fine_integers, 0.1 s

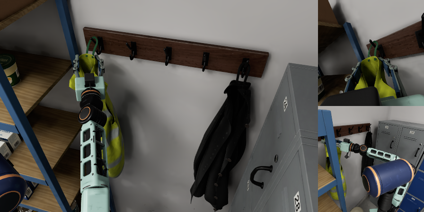R 318 500 1688, 29 95 12, 96 -27 -11, 63. Camera 136 -359 2231, 36 64 -68, 87 -49 0
31828,50028,168785,-13452,-8927,-14085,6297

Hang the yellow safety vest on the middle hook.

30676,48610,170985,-13402,-8900,-14126,5349
